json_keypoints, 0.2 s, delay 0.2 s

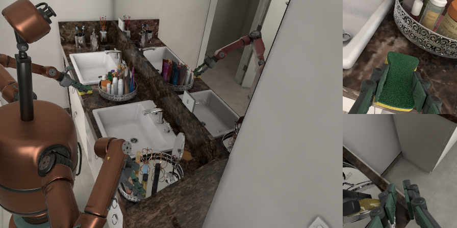R 299 -504 1042, 33 -41 -85, -78 -63 0, 16. L 531 515 915, 76 -12 -64, -16 -99 0, 43. Camera -123 -1010 1982, 58 55 -61, 75 -64 13
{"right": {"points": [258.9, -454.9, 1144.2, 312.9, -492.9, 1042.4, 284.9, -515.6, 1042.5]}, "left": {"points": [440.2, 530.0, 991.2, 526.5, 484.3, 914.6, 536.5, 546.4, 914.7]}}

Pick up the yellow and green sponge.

{"right": {"points": [258.9, -454.9, 1144.4, 312.9, -492.9, 1042.6, 284.9, -515.6, 1042.6]}, "left": {"points": [440.3, 529.5, 1004.1, 526.6, 484.7, 927.4, 536.3, 545.1, 927.4]}}
